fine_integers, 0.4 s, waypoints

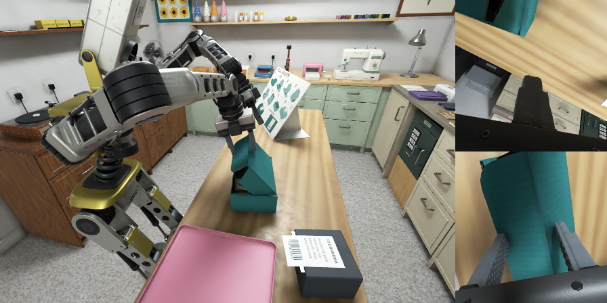R 453 -38 158, 25 9 -96, 97 0 25, 56. L 510 112 190, 51 -18 -84, 1 98 -21, 0. Base. Camera 465 -660 514, -9 86 -51, 100 9 -2
45277,-3782,15841,21100,21342,3702,5638,50998,11160,19000,-607,25909,-2743,0,0,0,0

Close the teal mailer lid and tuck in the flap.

45410,-3875,15734,21049,21343,3726,5620,57340,7464,16340,-258,29175,-4469,0,2,0,-2
